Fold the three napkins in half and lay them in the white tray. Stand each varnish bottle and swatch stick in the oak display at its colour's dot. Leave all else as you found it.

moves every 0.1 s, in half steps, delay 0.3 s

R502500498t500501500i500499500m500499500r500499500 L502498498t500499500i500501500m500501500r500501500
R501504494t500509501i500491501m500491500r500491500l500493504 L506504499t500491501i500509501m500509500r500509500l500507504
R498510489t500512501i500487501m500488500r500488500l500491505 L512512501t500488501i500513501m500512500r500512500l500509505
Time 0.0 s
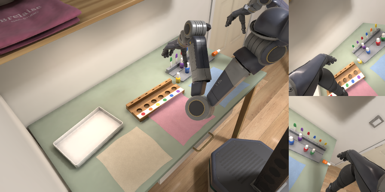C545 R618665540500600500443500582096t515488623i521606624m504606625r487607622l472604602e694662509 L527659466500600500557500418096t515512623i521394624m504394625r487393622l472396602e540658385

R497520483500498502500t500515501i500487501m500488500r500488500l501491504 L522524501502498500500t500485501i500513501m500512500r500512500l501509504
R495528476t500513500i500488500m500488500r500488500l501490504 L533534501502498498500t500487500i500512500m500512500r500512500l501510504
R493538468500498502500t500512500i500489500m500488500r500488500l500492502 L540542502500498498500t500488500i500511500m500512500r500512500l500508502
R492546461498496502500t500506500i500497500m500490500r500490500l500491501 L546550504500496498500t500494500i500504500m500510500r500510500l500509501
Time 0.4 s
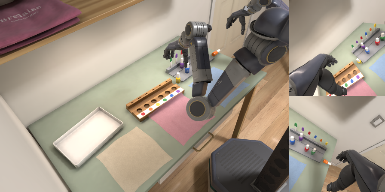C545 R618666539500600500442500582082t515498624i521594625m504596625r487596622l472597606e694663508 L529661466500600500558500418082t515502624i521406625m504404625r488404622l472403606e541659385

R492550460498496502500t500505500i500496500m500495500r500495500l500495500 L550556505502496498500t500495500i500504500m500505500r500505500l500505500e565538491
R492552460499496504500m500500499r500498500l500497500 L552558505502496498500m500500499r500503500l500503500e570536486
R490552459499496504500t501515498i500491499m500498499e505528429 L551558503502496498500t501485498i500509499m500502499r500501500e572532487
R490550459498496502500t500504500i500498500m500498500e502524431 L550556505502496498500t500496500i500503500m500502500e565522481
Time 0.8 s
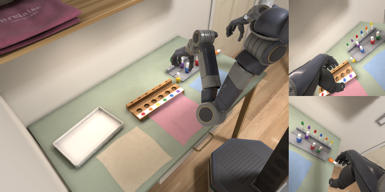C545 R616676532499600498440501580057t515511624i521584626m504582625r488582622l473585609e695669499 L538671468502600501560500420057t515489624i521417626m504418625r488418622l473415609e552667384

R490552459498496502500t500497500i500501500e501520429 L552554507t500503500i500499500m500501501e529500469
R490552459500496502500m500500501e512510441 L554556505501498496500e484480460
R490550459500496502500 L553560503501496496500i500498500e458470465
R488550459497496503500 L551560503503496497500e454468478
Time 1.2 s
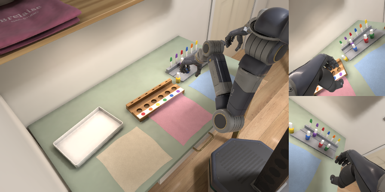C545 R614687523497600497438500579045t515520624i521578625m504580625r488581622l472583609e695675484 L549684469503600503562501422044t516480624i521423625m504420625r488419622l472417609e567673380

R491552457 L552558505e453474492
R493552458498496502500 L552556505500498498500e456480507
R492548461498496502500e530478531 L548552504501496496500e464486517
R493540468498496502500e522482533 L540544504503496497500e482496517
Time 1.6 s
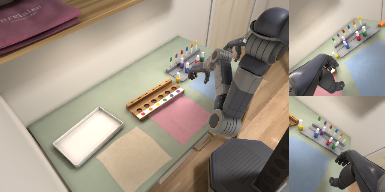C545 R611699514495600496436500577051t515514624i521580625m504581626r488581622l472583609e701675476 L560697470505600504564500423051t515486624i521420625m504419626r488419622l472417609e561668373

R495530474 L532534503
R498522481500500502500 L524524501
R499512487500500502500 L515514499
R501504494
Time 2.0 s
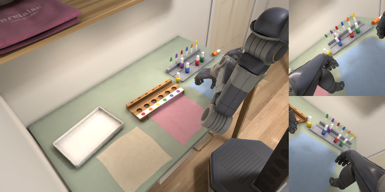C545 R609709506494600495434500575052t515514624i521580625m504581626r488581622l472583609e707672482 L570708472506600505566500425052t515486624i521420625m504419626r488419622l472417609e554665376

hold
hold
hold
hold
L502498498500498500500
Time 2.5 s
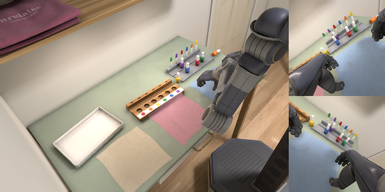C545 R609711504494600494434500575052t515514624i521580625m504581626r488581622l472583609e708671483 L572711472506600506566500425052t515486624i521420625m504419626r488419622l472417609e554666377

hold
R500498498
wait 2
L500500498
R502502498 L500504498
R502508498 L500508498
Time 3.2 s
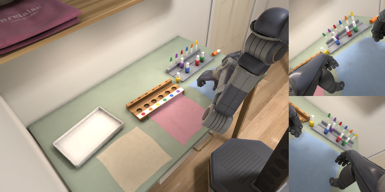C545 R609711504493600494434500575052t515514624i521580625m504581626r488581622l472583609e708671482 L572711472507600506566500425052t515486624i521420625m504419626r488419622l472417609e554666377

R502514498 L500512498
R502518498 L500518498
R502522498 L503522497
R500524498e504494511 L503524497
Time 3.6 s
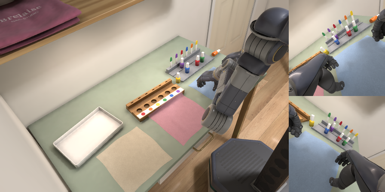C545 R609712504493600494434500575052t515514624i521580625m504581626r488581622l472583609e708671483 L572712472507600506566500425052t515486624i521420625m504419626r488419622l472417609e554666377

R502524498e505492517 L500524498
R502518498e503494517 L502520498e489494506
R500514498 L502514498e482492508
R500510498 L500508498e484492509
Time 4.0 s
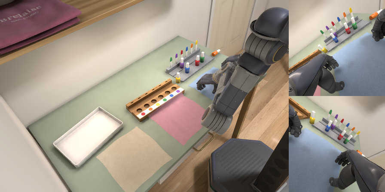C545 R609717504493600494434500575052t515514624i521580625m504581626r488581622l472583609e709670484 L572717472506600505566500425052t515486624i521420625m504419626r488419622l472417609e554665376

L500504498
hold
hold
R500502498 L502502500
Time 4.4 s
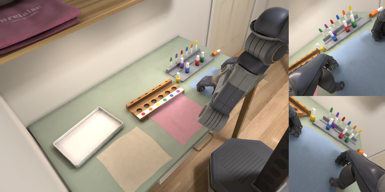C545 R609721504493600494434500575052t515514624i521580625m504581626r488581622l472583609e709669486 L572720471506600505566500425052t515486624i521420625m504419626r488419622l472417609e551664378

R500506498 L500506500
hold
hold
R502504498502500502500 L502504498502500502500
R502504498503500503500 L503504497503500503500
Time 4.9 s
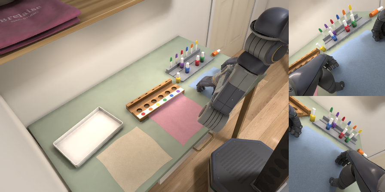C545 R609721504493600495434500575051t515514624i521580625m504580625r488581622l472583609e709669486 L572721472506600506567500425051t515486624i521420625m504420625r488419622l472417609e551664378

hold
hold
hold
Rt500505500i500495500m500495500r500495500l500495500 Lt500495500i500505500m500505500r500505500l500505500
